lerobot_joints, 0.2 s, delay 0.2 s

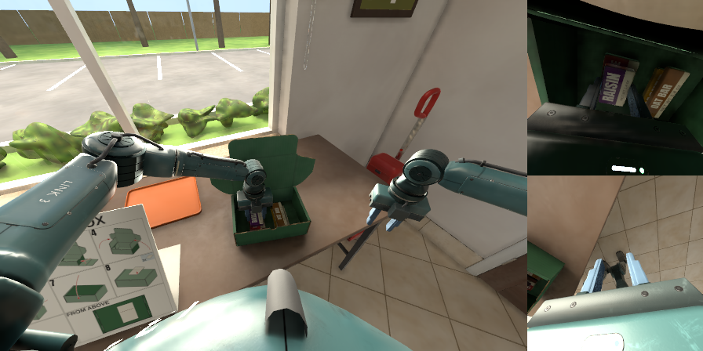R joints 80 64 -91 109 83 -82 65, 423 -301 131, 0 1 -100, -33 -94 -1, 40. L joints 85 17 -115 79 90 -63 79, 485 67 33, 0 0 -100, 26 -97 0, 45. Torso joints 416. Base. Head 5 42. Camera 113 7 570, 74 6 -67, 8 -100 0
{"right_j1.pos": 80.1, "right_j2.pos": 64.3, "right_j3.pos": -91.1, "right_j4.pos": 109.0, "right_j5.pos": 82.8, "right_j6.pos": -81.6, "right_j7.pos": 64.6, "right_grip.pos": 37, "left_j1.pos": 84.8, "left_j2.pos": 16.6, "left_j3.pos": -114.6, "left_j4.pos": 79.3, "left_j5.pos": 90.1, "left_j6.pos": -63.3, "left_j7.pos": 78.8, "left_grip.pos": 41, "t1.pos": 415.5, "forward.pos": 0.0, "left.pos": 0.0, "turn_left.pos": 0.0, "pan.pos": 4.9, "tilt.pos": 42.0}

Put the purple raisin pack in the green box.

{"right_j1.pos": 80.1, "right_j2.pos": 64.3, "right_j3.pos": -91.1, "right_j4.pos": 109.1, "right_j5.pos": 82.9, "right_j6.pos": -81.6, "right_j7.pos": 64.6, "right_grip.pos": 37, "left_j1.pos": 85.4, "left_j2.pos": 16.9, "left_j3.pos": -114.5, "left_j4.pos": 80.2, "left_j5.pos": 90.3, "left_j6.pos": -63.7, "left_j7.pos": 79.1, "left_grip.pos": 59, "t1.pos": 415.4, "forward.pos": 0.0, "left.pos": -0.1, "turn_left.pos": 0.0, "pan.pos": 4.8, "tilt.pos": 42.0}
